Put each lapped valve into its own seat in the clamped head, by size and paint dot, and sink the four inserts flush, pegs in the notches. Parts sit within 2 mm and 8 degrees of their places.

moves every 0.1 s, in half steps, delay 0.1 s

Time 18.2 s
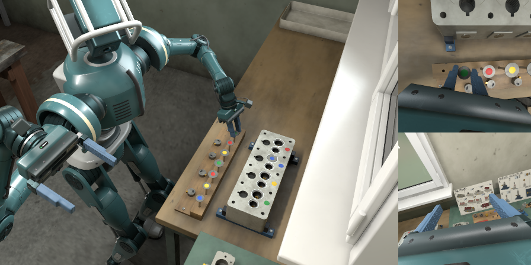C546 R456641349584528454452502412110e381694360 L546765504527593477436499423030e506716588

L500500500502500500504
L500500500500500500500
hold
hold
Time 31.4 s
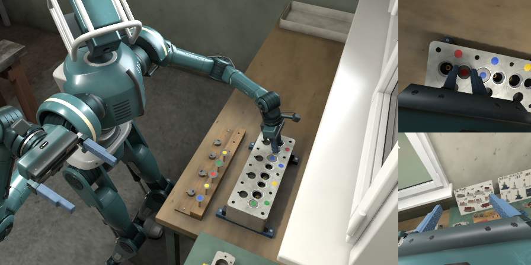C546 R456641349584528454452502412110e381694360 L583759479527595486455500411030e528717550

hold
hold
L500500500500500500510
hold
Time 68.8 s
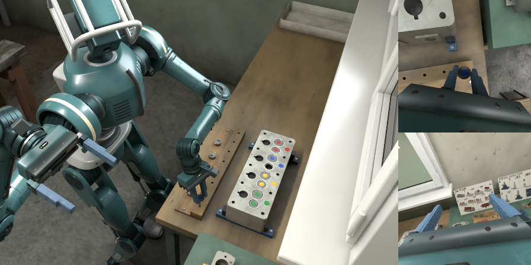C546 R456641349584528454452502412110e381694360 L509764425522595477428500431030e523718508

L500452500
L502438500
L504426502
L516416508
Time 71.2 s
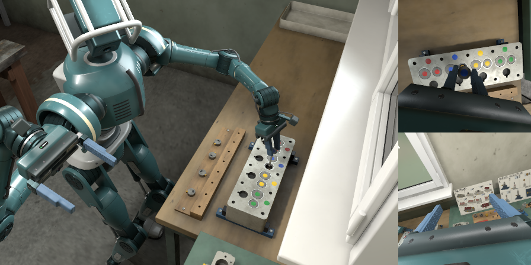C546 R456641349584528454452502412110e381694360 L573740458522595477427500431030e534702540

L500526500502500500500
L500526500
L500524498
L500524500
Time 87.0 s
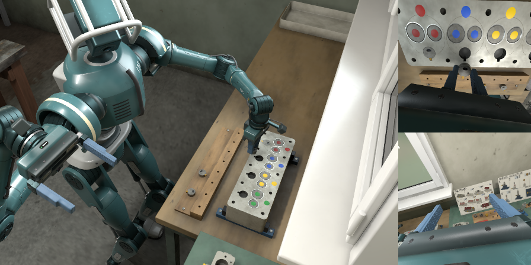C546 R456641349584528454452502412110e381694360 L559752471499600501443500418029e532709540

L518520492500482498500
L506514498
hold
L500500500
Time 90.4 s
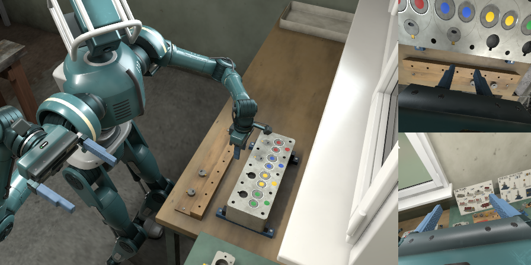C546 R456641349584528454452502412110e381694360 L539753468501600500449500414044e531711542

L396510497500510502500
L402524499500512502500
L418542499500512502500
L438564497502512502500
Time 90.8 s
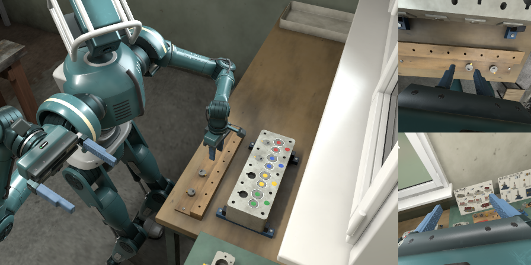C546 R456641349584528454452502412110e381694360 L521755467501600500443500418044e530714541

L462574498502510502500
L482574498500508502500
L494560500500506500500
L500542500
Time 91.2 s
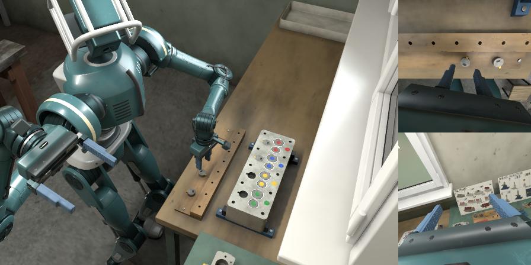C546 R456641349584528454452502412110e381694360 L511770467500600501437501422044e527721540

L500522500
L500508500
L500502500
hold
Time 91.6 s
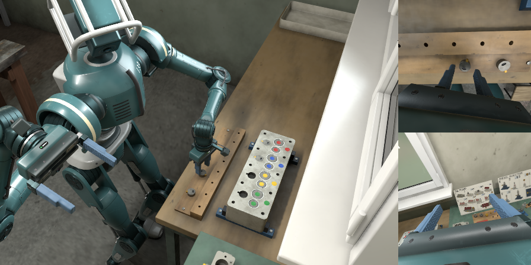C546 R456641349584528454452502412110e381694360 L511776467500600501436501423044e526723540

hold
L500506500500502500493
L500512500
L500520500498502502500
L500524500498504502500
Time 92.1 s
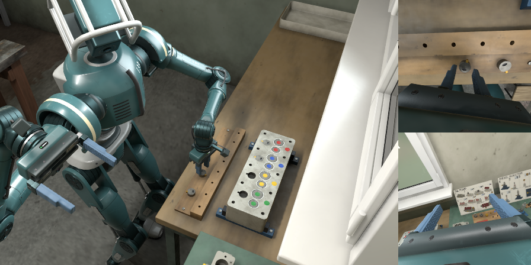C546 R456641349584528454452502412110e381694360 L511777467500600501435501424037e525724541

L500522500
L500516500
L500508500
hold
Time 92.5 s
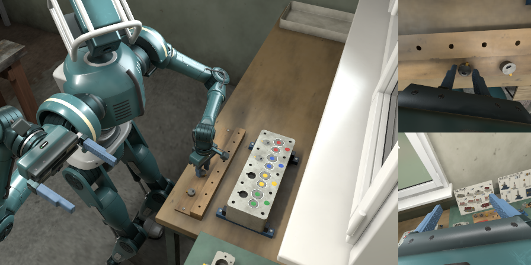C546 R456641349584528454452502412110e381694360 L511781467500600500434500425037e525725541

L500500500
L500500500500500500493
hold
hold
L500500500500500500493
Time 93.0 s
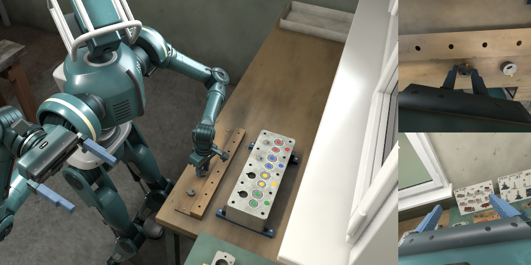C546 R456641349584528454452502412110e381694360 L511782467500600500434500425030e525725541

hold
L500500500500500500493
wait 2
L500490500
L500478500500502500500
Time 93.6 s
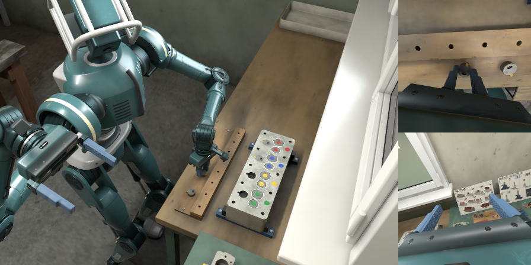C546 R456641349584528454452502412110e381694360 L511782467500600500434500425029e525725541

L500464500500520500500
L500454500500540500500
L502446500500558500500
L504440498500566500500
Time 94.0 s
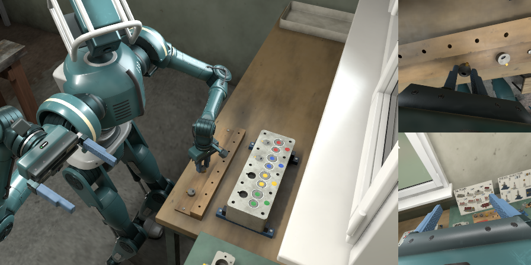C546 R456641349584528454452502412110e381694360 L511773467500600500421500439029e527722541

L508442496500572500500
L512446494500572500500
L518454492500572500500
L522458490500572500500
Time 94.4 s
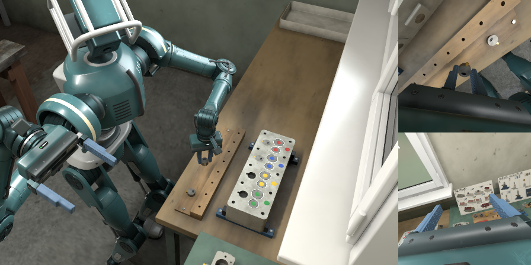C546 R456641349584528454452502412110e381694360 L513762466500600500401500486029e530714539

L528464488500574500500
L534470484500574500500
L540478482500572500500
L544482480498572500500
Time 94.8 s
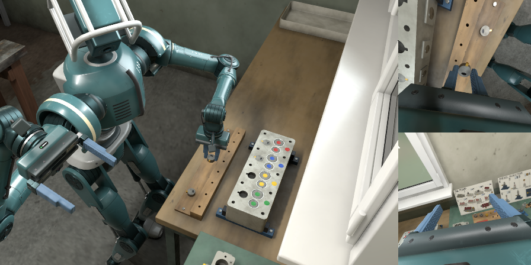C546 R456641349584528454452502412110e381694360 L520755463500600501407499538029e533707537

L550488477498574500500
L554492475500574498500
L558498475500572498500
L560500473500572498500
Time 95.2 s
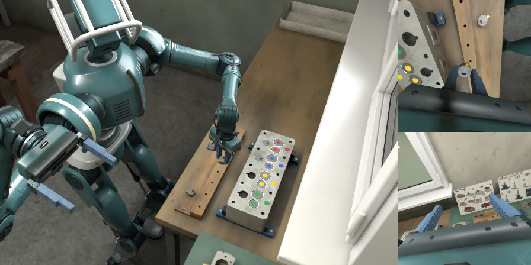C546 R456641349584528454452502412110e381694360 L530752458500600501439500579029e534702534

L560500473500574500500
L562498473500574500500
L562500475498574500500
L560502475498572498500
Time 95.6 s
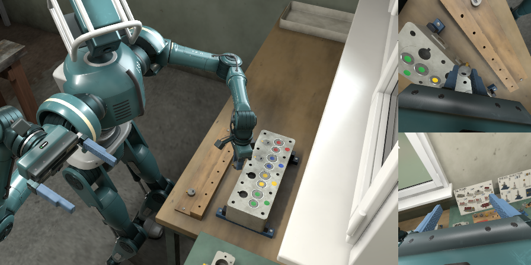C546 R456641349584528454452502412110e381694360 L545752452500600500494500600029e534699527

L552506477500564498500
L542510480500554500500
L528516486500538500500
L516518494500522498500
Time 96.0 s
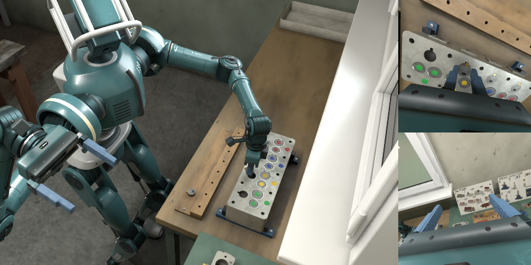C546 R456641349584528454452502412110e381694360 L553754448500600500530500595029e534698522

L504512498500510498500
hold
hold
hold
L500506500500502500500
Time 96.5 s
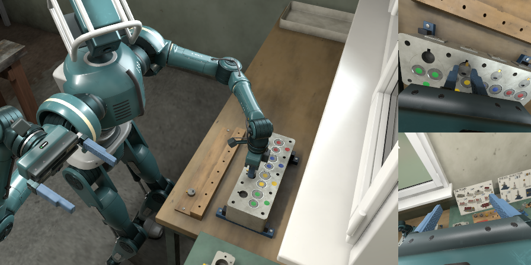C546 R456641349584528454452502412110e381694360 L554756448501600500536499593029e533698520

L502508500
L502508500
L500504500
L500504502
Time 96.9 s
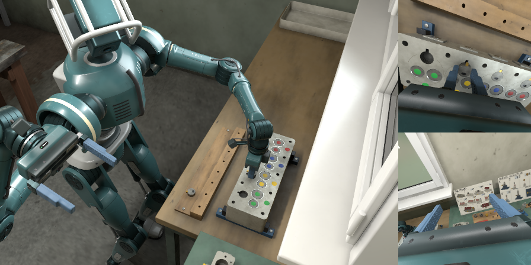C546 R456641349584528454452502412110e381694360 L555757448501600500537499593029e533699520

L500504500
L500506500
L500508500
L500510500
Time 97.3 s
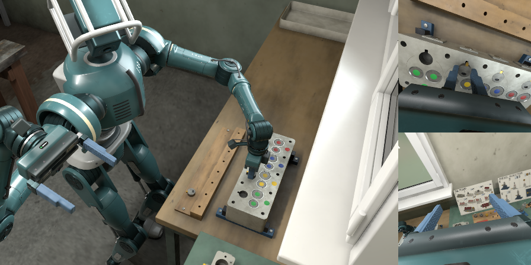C546 R456641349584528454452502412110e381694360 L555759448501600500537499593029e533700520

L500510500
hold
L500502500
hold
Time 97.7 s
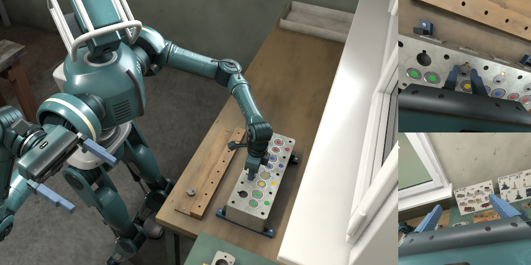C546 R456641349584528454452502412110e381694360 L555760448501600500537499593029e533700520

hold
L500500500500500498510
hold
hold
hold
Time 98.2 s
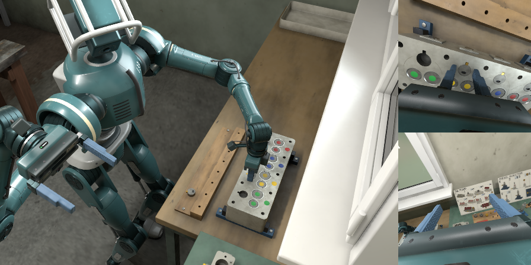C546 R456641349584528454452502412110e381694360 L555760448502600500537499593039e533700520

L500496500500500500505
L500486500
L488472500500498500500
L468462500500494500500
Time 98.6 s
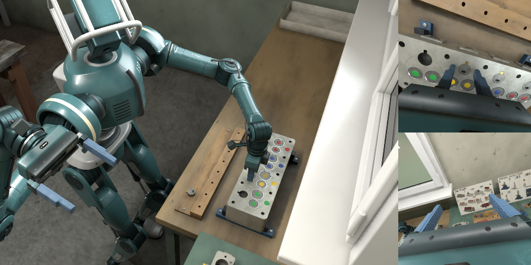C546 R456641349584528454452502412110e381694360 L555758448502600500537499593044e533700520

L442468497500490502500
L416484495500488502500
L398496493500488500500
L392500495500488500500
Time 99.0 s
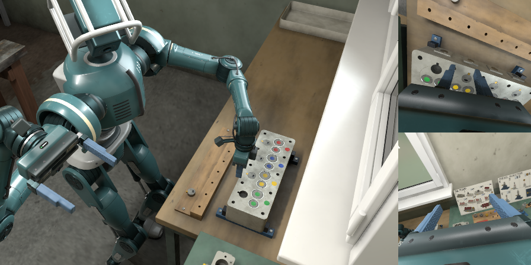C546 R456641349584528454452502412110e381694360 L538753447501600500529499596044e534698522

L392502495500488502500
L392502493500490502500
L396508493500490502500
L400520493500488502500
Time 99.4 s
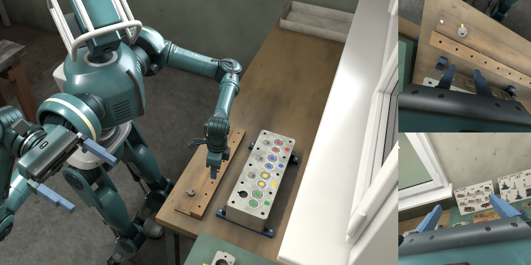C546 R456641349584528454452502412110e381694360 L516754445501600500521500598044e533701519

L416542495502486502500
L436564497502486502500
L460574498500488502500
L480574498498492500500
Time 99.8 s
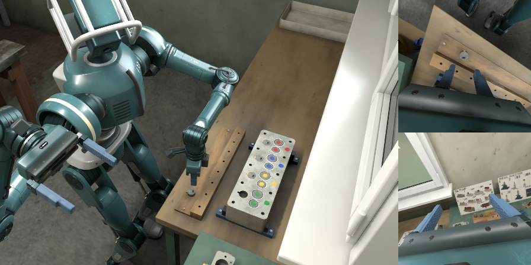C546 R456641349584528454452502412110e381694360 L502764445500600501513499599044e530706515

L494562500500494500500
L500544500500496500500
L500524500
hold
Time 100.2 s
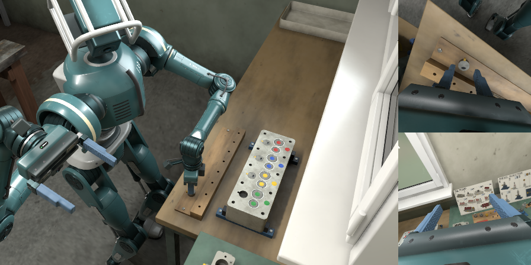C546 R456641349584528454452502412110e381694360 L501775444500600501509499600044e528713514

hold
hold
L500504500500496500493
L500510498500492500500
L500518498500490500500
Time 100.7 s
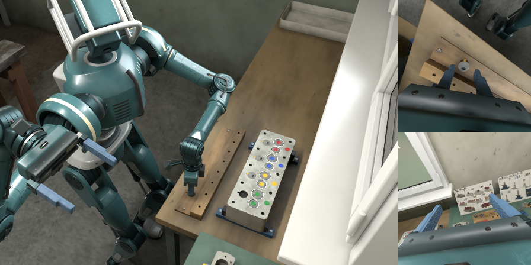C546 R456641349584528454452502412110e381694360 L501776445501600500507500600038e527714515

L500524496500488500500
L500524498
L500518498500496500500
L500510500
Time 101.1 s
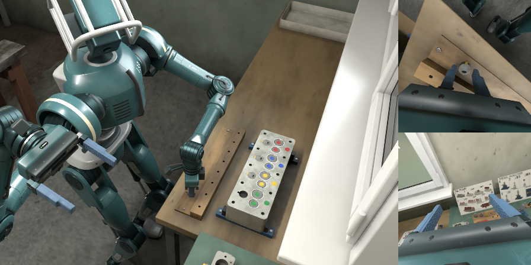C546 R456641349584528454452502412110e381694360 L501780444500600501501499600037e526716514

hold
L500500500
L500500500500500500493
hold
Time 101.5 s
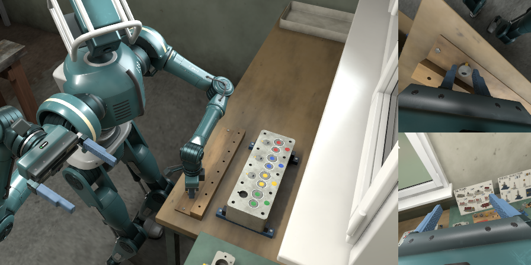C546 R456641349584528454452502412110e381694360 L501781444500600501500499600037e526716514

L500500500500500500493
L500500500500500500493
hold
L500500500500500500493
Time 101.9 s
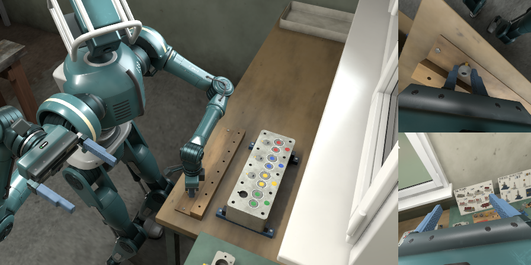C546 R456641349584528454452502412110e381694360 L501781444500600501500499600029e526716514

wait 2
L500488500
L500474500
L500448500500506500500
L502426498500512500500
L514408494500518500500
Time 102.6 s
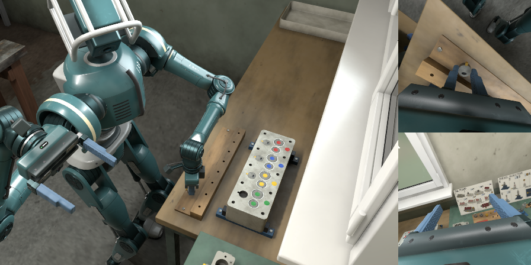C546 R456641349584528454452502412110e381694360 L501776444500600501502499600029e527714514

L530402488500522500500
L556414481500524500500e512454496
L580436471500524500500
L596464463500524500500
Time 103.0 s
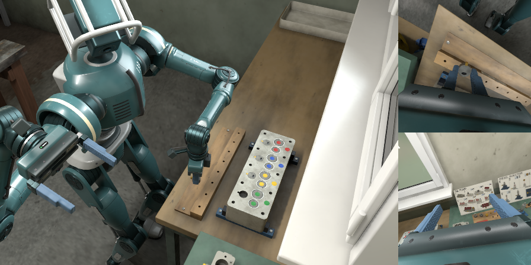C546 R455641349584528454452502412110e381694360 L509755441500600500519500598029e531702513

L604484459500522500500
L606496459500520500500
L606500459498520498500
L596506463498518498500
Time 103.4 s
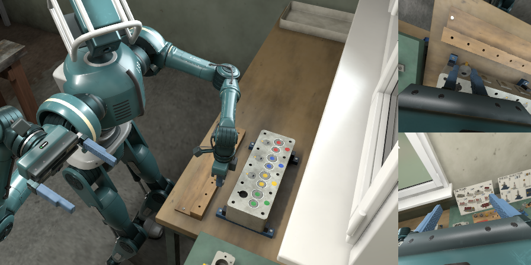C546 R456641349584528454452502412110e381694360 L528752434499600501532499595029e530698509

L580512469500514498500
L550520481500510498500
L524522490
L508516498
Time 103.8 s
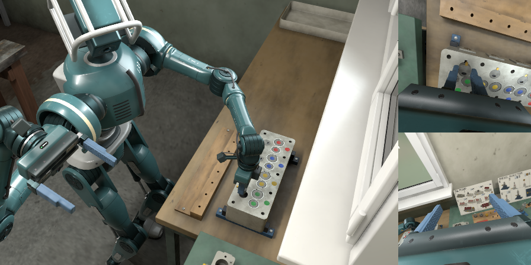C546 R456641349584528454452502412110e381694360 L544754428499600501542500591029e527697501

hold
hold
hold
L498506500
L498510500
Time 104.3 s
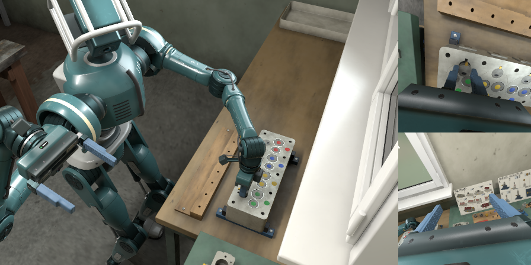C546 R456641349584528454452502412110e381694360 L545756427500600500543500590029e526698500

L498510498
L500506498
L500504500
L500504502
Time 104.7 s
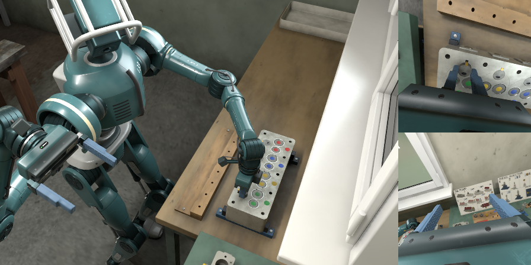C546 R456641349584528454452502412110e381694360 L545757427500600500543500590029e526698500

L500506500
L500510500
L500510500
L500510500
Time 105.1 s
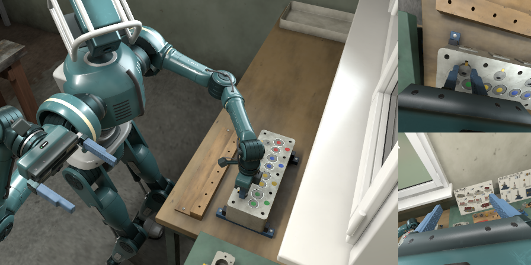C546 R456641349584528454452502412110e381694360 L545759427500600500543499590029e526699500

L500506500
hold
L500500500
hold
L500500500500500500510
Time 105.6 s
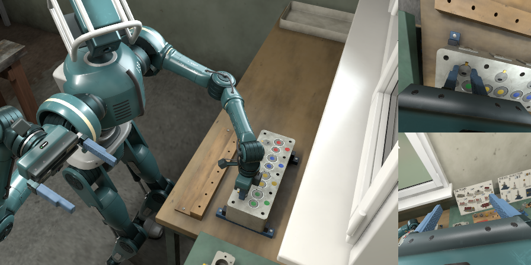C546 R456641349584528454452502412110e381694360 L545760427500600500543500590029e526700500

hold
hold
hold
L500500500500500500516
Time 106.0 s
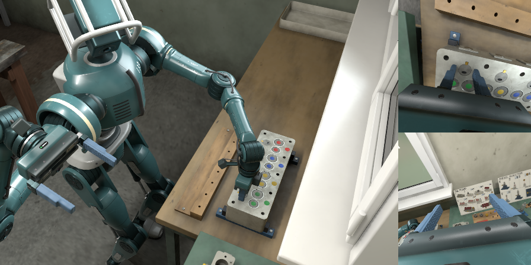C546 R456641349584528454452502412110e381694360 L545760427500600500543500590039e526700500

L500492500
L500480500498500498500
L498462502496500496500
L492446504492500494500
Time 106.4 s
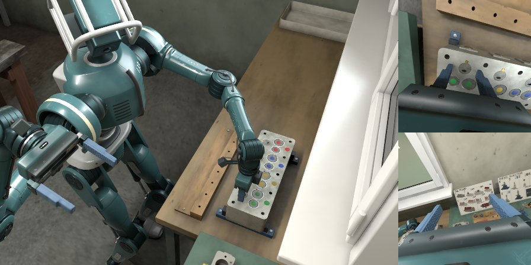C546 R456641349584528454452502412110e381694360 L545756427502600499543500590055e527698502

L478434510488500492500
L460432520484500490500
L442442529484500490500
L430458533484500490500
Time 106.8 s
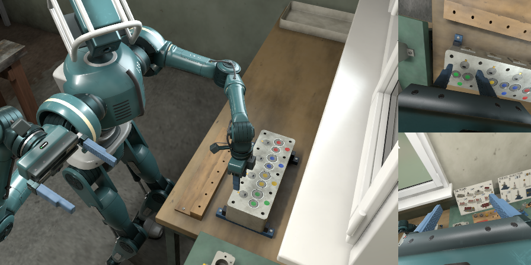C546 R456641349584528454452502412110e381694360 L539744430508599490543506590055e531694509

L434472531486500492500
L444480525488500494500e508506536
L462486518492500496500
L476494512496500498500
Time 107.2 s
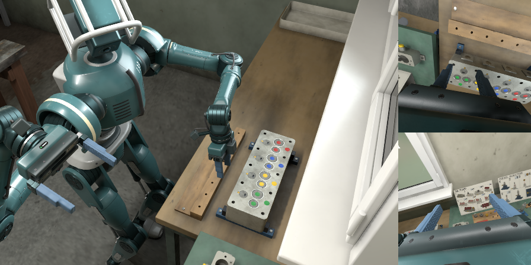C546 R456641349584528454452502412110e381694360 L526738436514597480543512589055e534693520

L488498506
hold
L500500500500500500500
hold
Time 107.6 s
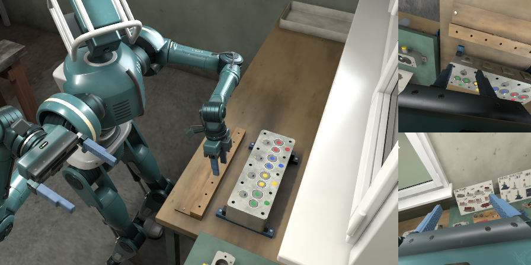C546 R456641349584528454452502412110e381694360 L524738437515597479544512589055e534693522

hold
hold
hold
hold
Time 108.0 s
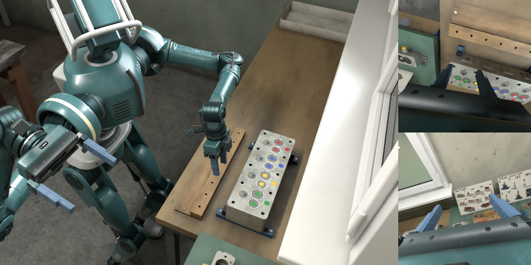C546 R456641349584528454452502412110e381694360 L524738437515597479544512589055e534693522

hold
hold
hold
hold
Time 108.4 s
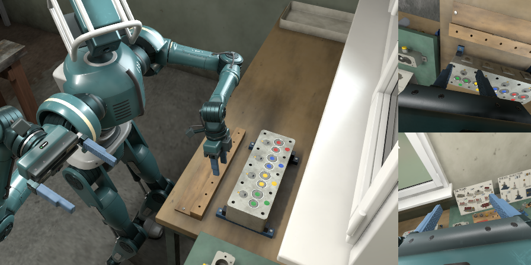C546 R456641349584528454452502412110e381694360 L524738437515597479544512589055e534693522

done
